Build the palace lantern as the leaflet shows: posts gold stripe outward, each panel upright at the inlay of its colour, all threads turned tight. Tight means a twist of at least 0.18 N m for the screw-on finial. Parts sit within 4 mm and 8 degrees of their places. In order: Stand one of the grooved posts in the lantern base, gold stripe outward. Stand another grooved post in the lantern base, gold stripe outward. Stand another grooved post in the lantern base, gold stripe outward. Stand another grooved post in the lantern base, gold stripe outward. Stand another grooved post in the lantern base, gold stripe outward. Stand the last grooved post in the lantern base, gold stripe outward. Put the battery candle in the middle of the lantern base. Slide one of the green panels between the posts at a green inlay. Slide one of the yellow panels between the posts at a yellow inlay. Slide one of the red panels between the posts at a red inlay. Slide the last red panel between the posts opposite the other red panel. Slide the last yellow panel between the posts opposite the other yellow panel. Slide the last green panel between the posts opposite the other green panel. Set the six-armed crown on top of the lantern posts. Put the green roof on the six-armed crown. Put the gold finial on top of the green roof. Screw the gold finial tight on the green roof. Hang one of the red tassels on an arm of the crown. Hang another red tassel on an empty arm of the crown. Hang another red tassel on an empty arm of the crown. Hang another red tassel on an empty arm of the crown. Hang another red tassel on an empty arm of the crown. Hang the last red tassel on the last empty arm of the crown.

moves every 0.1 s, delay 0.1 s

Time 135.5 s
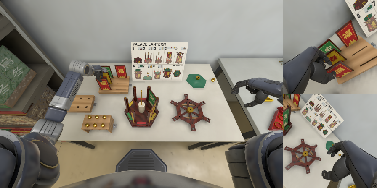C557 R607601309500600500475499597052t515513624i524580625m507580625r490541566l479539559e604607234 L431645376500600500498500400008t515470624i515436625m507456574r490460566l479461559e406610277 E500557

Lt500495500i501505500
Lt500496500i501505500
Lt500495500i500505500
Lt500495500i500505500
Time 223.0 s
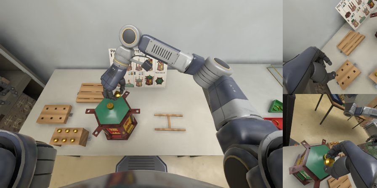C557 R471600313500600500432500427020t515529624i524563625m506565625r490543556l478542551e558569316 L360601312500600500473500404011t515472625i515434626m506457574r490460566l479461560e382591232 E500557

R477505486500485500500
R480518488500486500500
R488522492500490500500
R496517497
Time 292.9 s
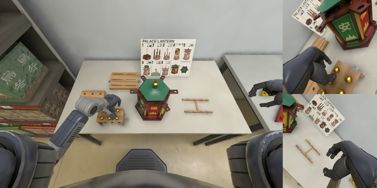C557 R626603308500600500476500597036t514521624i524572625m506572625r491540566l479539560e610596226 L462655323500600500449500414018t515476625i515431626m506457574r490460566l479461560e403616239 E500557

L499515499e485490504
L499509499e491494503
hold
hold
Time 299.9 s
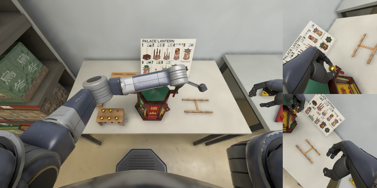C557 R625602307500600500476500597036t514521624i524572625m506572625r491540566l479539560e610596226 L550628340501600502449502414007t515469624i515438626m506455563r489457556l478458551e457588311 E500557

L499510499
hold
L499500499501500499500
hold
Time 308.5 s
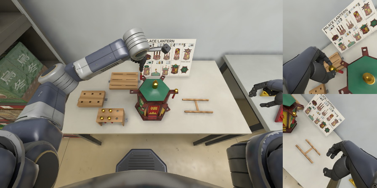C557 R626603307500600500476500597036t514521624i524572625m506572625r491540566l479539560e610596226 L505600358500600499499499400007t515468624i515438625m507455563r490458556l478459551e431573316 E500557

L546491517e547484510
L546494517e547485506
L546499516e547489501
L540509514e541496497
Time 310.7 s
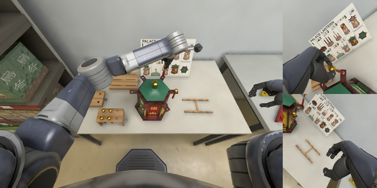C557 R625603307500600500476500597036t514521624i524572625m506572625r491540566l479539560e610596226 L534609368500600500499500400007t515468624i515438625m507455563r490458556l478459551e459570316 E500557

L499504499
L499505499
hold
hold
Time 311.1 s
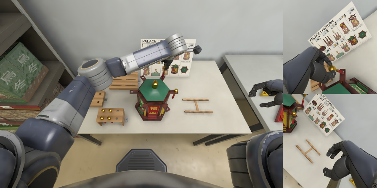C557 R625603307500600500476500597036t514521624i524572625m506572625r491540566l479539560e610596226 L534611368500600500499500400007t515468624i515438625m507455563r490458556l478459551e459571316 E500557

hold
L499509499
L499519499
L499527499
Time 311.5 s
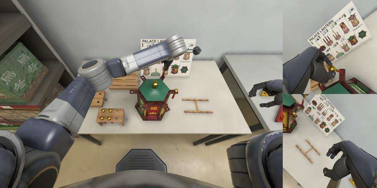C557 R625603307500600500476500597036t514521624i524572625m506572625r491540566l479539560e610597226 L534614368500600500499500400007t515468624i515438625m507455563r490458556l478459551e459574316 E500557

L500528499500501500500
L500526499
L499521499e502506498
L499515499
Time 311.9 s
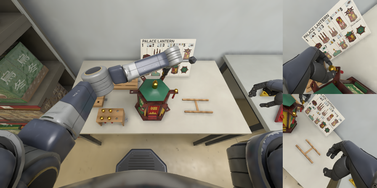C557 R625603307500600500476500597036t514521624i524572625m506572625r491540566l479539560e610596225 L535626368500600499499499400007t515468624i515438625m507455563r490458556l478459551e459579314 E500557

L499509499
L498504498
hold
L499499499
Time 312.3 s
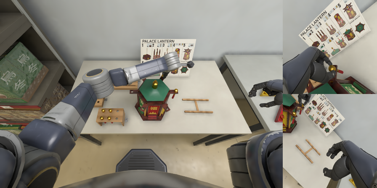C557 R625603307500600500476500597036t514521624i524572625m506572625r491540566l479539560e610597226 L534630368500600500499500400007t515468624i515438625m507455563r490458556l478459551e459580314 E500557

hold
Lt501492498i501508498l500499499
Lt500497499i500503499l500499500
Lt500501500i500499500l500501500
Lt500502500i500498500l500501501
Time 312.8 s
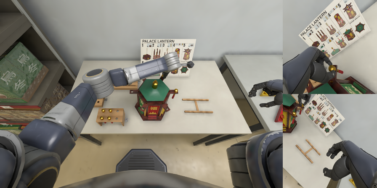C557 R625603307500600500476500597036t514521624i524572625m506572625r491540566l479539560e610597226 L535630368500600500499500400008t515469624i515437625m507455563r490458556l478458551e459580314 E500557

L498499499500500501500t500503500i500497500
Lt500504500i500496500
L499499499t500505500m500500501r500500501
Lm500501505r500500503l501501504
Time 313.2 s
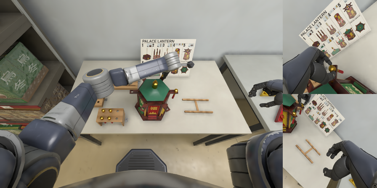C557 R625603307500600500476500597036t514521624i524572625m506572625r491540566l479539560e610597226 L534630368499600500499500400013t515473624i515433625m507455563r490458556l478459552e460579314 E500557

Li500498500m500502507r500501503l501501503
Lt500501500m500501507r500502507
L499497499m500500502l501502503
L499487499m499500502r500500504
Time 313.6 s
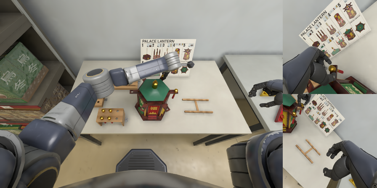C557 R625603307500600500476500597036t514521624i524572625m506572625r491540566l479539560e610597226 L534630368499600500499500400017t515475624i515431625m507457571r490459562l478460555e460579314 E500557

L496476498t500501500m499500502r500500502
L483471496r500500502l500500502
L469471494m500500502
L457482493m500500502e459500503
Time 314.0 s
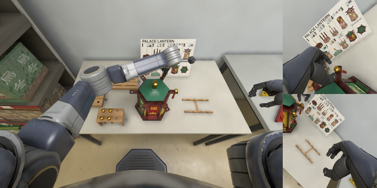C557 R625603307500600500476500597036t514521624i524572625m506572625r491540566l479539560e610597226 L530620367499600500499500400017t515476624i515430625m506457572r490460565l479462558e452577316 E500557

L450495491l500499501e454505499
L447504491e452512493
L448507490e453514488
L449509488500500500500e454514484
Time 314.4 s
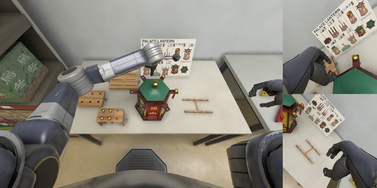C557 R625602307500600500476500597036t514521624i524572625m506572625r491540566l479539560e610596226 L509618364499600500499500400017t515476624i515430625m506457574r490460566l479461559e431581313 E500557

L450509486e455513480
L452509481e457513476
L454508477e459513473
L456509472e461513469
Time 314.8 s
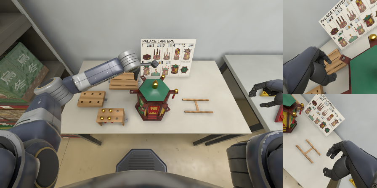C557 R625603307500600500476500597036t514521624i524572625m506572625r491540566l479539560e610597226 L487622358500600501498501400017t515476624i515430625m506457574r490460566l479461559e411587303 E500557

L458509469e463513465
L461508465e466511462
L464509463e469510459
L466511462e471509454
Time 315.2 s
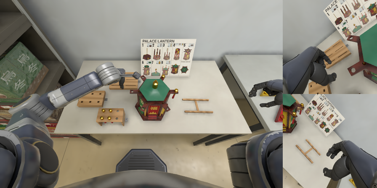C557 R626602307500600500476500597036t514521624i524572625m506572625r491540566l479539560e610596226 L469626344500600501499501400017t515476624i515430625m506457574r490460566l479461559e395593285 E500557

L467514462e473507449
L469522465e477506446
L473531470e483504447
L480539477e490504455
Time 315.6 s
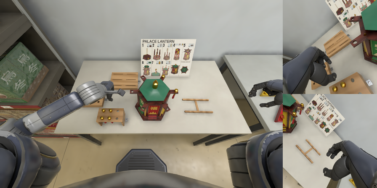C557 R626603307500600500476500597036t514521624i524572625m506572625r491540566l479539560e611596226 L455634329500600501498501400017t515476624i515430625m506457574r490460566l479461559e385595262 E500557

L487544485e496505467
L493542492e501506480
L497535496e503507489
L499525498500500499500
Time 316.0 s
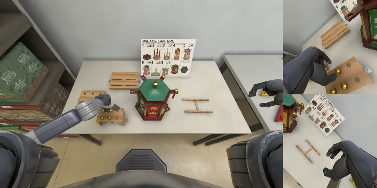C557 R626603308500600500476500597036t514521624i524572625m506572625r491540566l479539560e611597226 L451653323499600500498500400018t515476624i515430625m506457574r490460566l479461559e385598252 E500557

L500516499
L499508499
hold
hold
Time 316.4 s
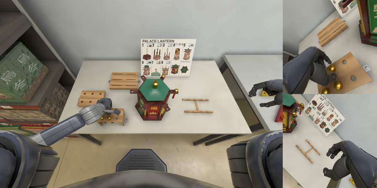C557 R626602308500600500476500597036t514521624i524572625m506572625r491540566l479539560e611596226 L450659323500600500498500400018t515476624i515430625m506457574r490460566l479461559e386599250 E500557

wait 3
L500499499
hold
hold
L500500500
hold
Lt500497500i499503500
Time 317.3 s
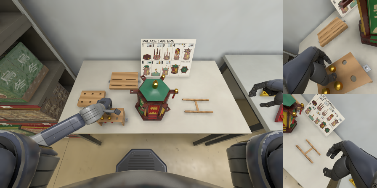C557 R626602308500600500476500597036t514521624i524572625m506572625r491540566l479539560e611596226 L451659323500600500498500400018t515476624i515430625m506457574r490460566l479461559e386599251 E500557

Lt500496500i500504500
hold
Lt500497500i500504500
Lt500497500i500504500
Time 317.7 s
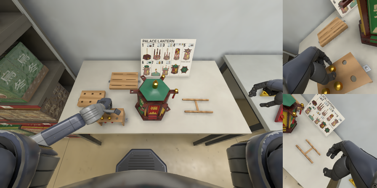C557 R626602308500600500476500597036t514521624i524572625m506572625r491540566l479539560e611596226 L451659323500600500498500400011t515472624i515434625m506457574r490460566l479461559e386599251 E500557

Lt500497500i500504500
Lt500497500i500504500
Lt500497500i500505500
Li500503499
Lt501493498i501507497m500500497r500500497l500500498
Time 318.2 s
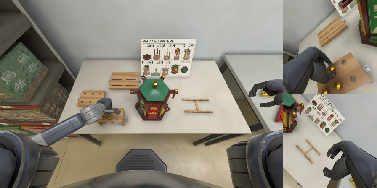C557 R626602308500600500476500597036t514521624i524572625m506572625r491540566l479539560e611596226 L451659323500600500498500400008t515470624i515437626m506457574r490460566l479461559e386599251 E500557

L499498499l501500497
L499487499t500491498i501508498m500500497r500500497
L499475499m500500497r500500497l501499497
L500468499t500491498m500500497r500500497
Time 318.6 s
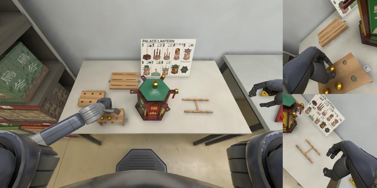C557 R626602308500600500476500597036t514521624i524572625m506572625r491540566l479539560e611596226 L451655323500600500498500400007t515469624i515438625m506457571r490460563l479461557e385598251 E500557

L500465499i501509498m500500497r500500497l500500498
L499464499t501491497m500500497r500500497l500500498
L500463499m500500497l500500498e495489513
L502459498500502500500m500500497r500499497l500499498e495485518
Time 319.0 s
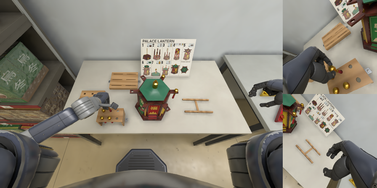C557 R626602308500600500476500597036t514521624i524572625m506572625r491540566l479539560e611596226 L451639323500600500499500400007t515469624i515438626m506457567r490460559l479460554e383594255 E500557

L506454498500505500500t501490498i501510497m500500497l500499498
L515453497500507500500i502510497
L525455496500507500500t502489497i502511496m500499498r499499499l500499499
L535462496500508500500e515485556
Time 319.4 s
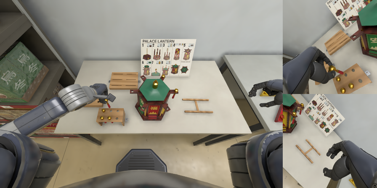C557 R626602308500600500476500597036t514521624i524572625m506572625r491540566l479539560e611596226 L456619322501600500491500400006t515469624i516438626m506456564r491459557l479459551e383588269 E500557

L544471495500509501500m500499499r499499499e524484563
L550479494500509500500t501489497r500498499e535487562
L552485494500508500500e543489557
L552487493500507500500e549487552
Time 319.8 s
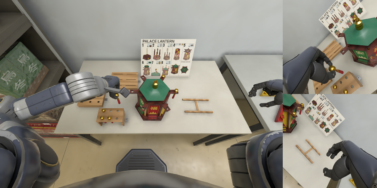C557 R626602307500600500476500597036t514521624i524572625m506572625r491540566l479539560e611596226 L476607320500600500478500403007t515469624i516438625m506455563r490457556l478458551e398582296 E500557

L553488492500507499500e552487544
L553488493500507499500
L553487493500507500500
L552487493500507500500e555487523
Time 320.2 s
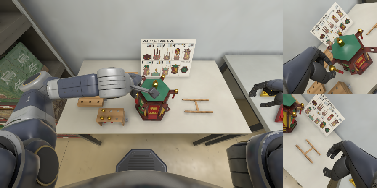C557 R626602307500600500476500597036t514521624i524572625m506572625r491540566l479539560e610596226 L499602317500600500468500405007t515469624i516438625m506455563r490457556l478458551e422576313 E500557

L552488493500508499500e551486516
L553492493500509499500e548487511
L551499493500510499500e543492506
L540512494501509499500e529501501
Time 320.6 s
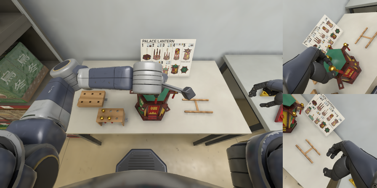C557 R625603307500600500476500597036t514521624i524572625m506572625r491540566l479539560e610596226 L523598314500600499456499410007t515469624i516438625m506455563r490457556l478458551e444571318 E500557

L528524496501506499500
L513524498500503499500
L502518499
L498509499
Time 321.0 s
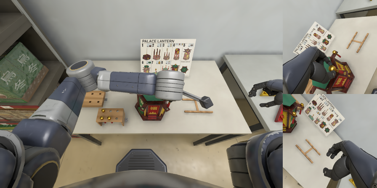C557 R625603307500600500476500597036t514521624i524572625m506572625r491540566l479539560e610596226 L534608313500600500449500414007t515469624i516438625m506455563r490457556l478458551e448575317 E500557

hold
hold
L499501499
L498502499
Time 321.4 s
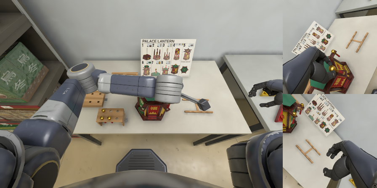C557 R625603307500600500476500597036t514521624i524572625m506572625r491540566l479539560e610596226 L534608313500600500449500414007t515469624i516438625m506455563r490457556l478458551e448576316 E500557

L497502499
L498503498
L499505498
L499505499
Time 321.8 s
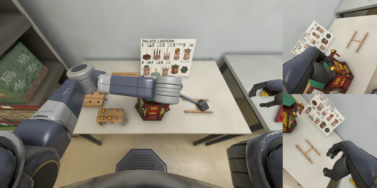C557 R625603307500600500476500597036t514521624i524572625m506572625r491540566l479539560e610596226 L534610313500600500449500414007t515469624i516438625m506455563r490457556l478458551e447577316 E500557

L499503499
hold
hold
hold
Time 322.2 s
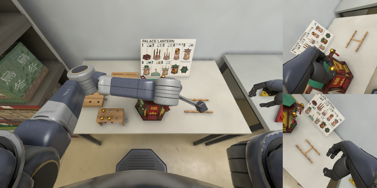C557 R625603307500600500476500597036t514521624i524572625m506572625r491540566l479539560e610596226 L534611313500600500449500414007t515469624i516438625m506455563r490457556l478458551e447577316 E500557

L499509499
L499520499
L499526499501500500500e496510497
L499528499e496509497
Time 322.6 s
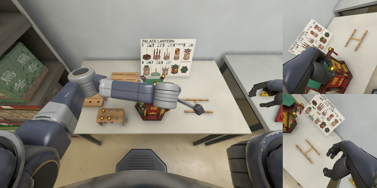C557 R625602307500600500476500597036t514521624i524572625m506572625r491540566l479539560e610596226 L534619313500600500449500414007t515469624i516438625m506455563r490457556l478458551e446580315 E500557

L499527499
L499522499
L499515498
L499509498
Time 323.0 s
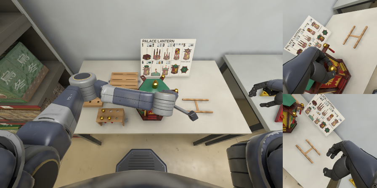C557 R625602307500600500476500597036t514521624i524572625m506572625r491540566l479539560e610596226 L534629313500600501449500414007t515469624i516438625m506455563r490457556l478458551e445585313 E500557

L499504499
hold
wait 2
Lt501494499i501505499
Lt501500500i500501500
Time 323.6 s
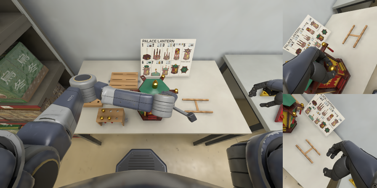C557 R625602307500600500476500597036t514521624i524572625m506572625r491540566l479539560e610596226 L534630313500600501449501414007t515469624i516438625m506455563r490457556l478458551e445586313 E500557

L499500499t500501500i500498500
Lt500503500i500497500
Lt500504500i500496500
Lt500505500i500495500m500500502r500501502l500501501
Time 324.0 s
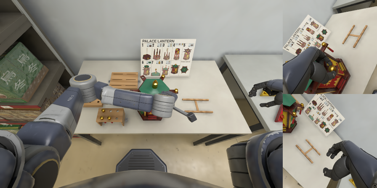C557 R625602307500600500476500597036t514521624i524572625m506572625r491540566l479539560e610596226 L534630313500600501449501414011t515471624i516436625m506455563r490457556l478458551e445586313 E500557

Lm500500506r500500504l501503503
Lr500501504l501502505
Li499499500m500500506r500503504
Li499499500m500501505r500503504l500500503
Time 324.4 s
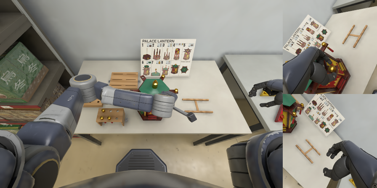C557 R625602307500600500476500597036t514521624i524572625m506572625r491540566l479539560e610596226 L534630313500600501449501414017t515475624i516431625m506455568r490458560l479461555e445586313 E500557

L498492499r500500503
L498479499500499500500m500501503r500499503l500500502
L490472499500495500500m500500502r500500502e501487505
L475474497500489500500r500500502l500500502e493489504
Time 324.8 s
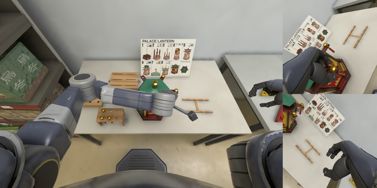C557 R625602307500600500476500597036t514521624i524572625m506572625r491540566l479539560e610596226 L533624313500600501451501413017t515476624i515430625m506457573r490459564l478461558e445583314 E500557

L463483497500485500500e485498500
L458497498500483500500r500500501e480506496
L454508498500482500500e474511492
L450514497500483501500e467513489
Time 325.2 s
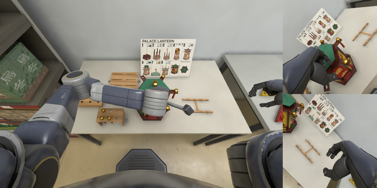C557 R625602307500600500476500597036t514521624i524572625m506572625r491540566l479539560e610596226 L517619312500600501472501404017t515476624i515430625m506457574r490459565l478461559e435584313 E500557

L448517497499484501500e461513485
L447518497499485500500e457512480
L446518497500485500500e456509476
L447517496500485501500e456506474
